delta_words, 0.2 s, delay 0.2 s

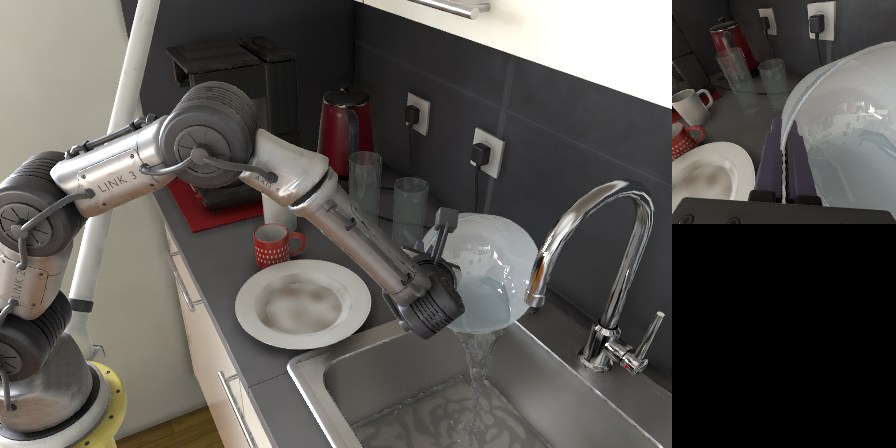R 133 472 674, 13 34 93, 93 28 -23, 3. Camera 625, 0 54 84, 100 0 0

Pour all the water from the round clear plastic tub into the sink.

R right 1 near 23 tipaway 12 close 2
